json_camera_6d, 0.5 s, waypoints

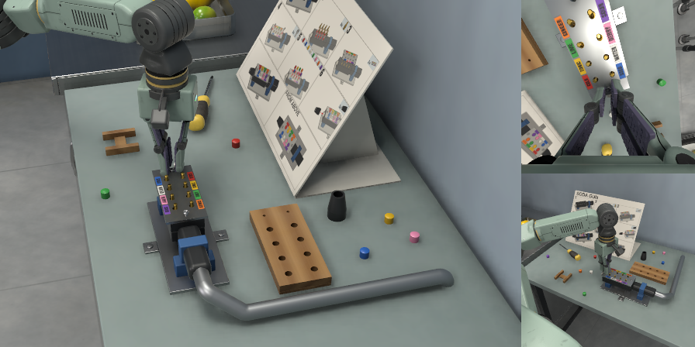R -142 -21 1399, -1 80 60, -100 -6 6, 8. Camera 905, 0 -80 -60
{"arm": {"position": [-0.142, -0.021, 1.399], "rotation": [-0.084, 0.598, -0.797, -0.996, -0.055, 0.064], "gripper": 0.008}}

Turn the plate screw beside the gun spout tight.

{"arm": {"position": [-0.137, -0.020, 1.397], "rotation": [-0.767, 0.383, -0.514, -0.641, -0.464, 0.611], "gripper": 0.022}}
